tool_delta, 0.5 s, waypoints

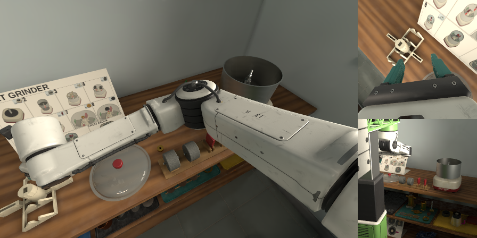R -406 448 197, -54 83 10, 17 -1 99, 70. Base. Camera 1403, 0 75 66, 100 0 0

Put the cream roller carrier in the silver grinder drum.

R561428579515503478500 B500500500
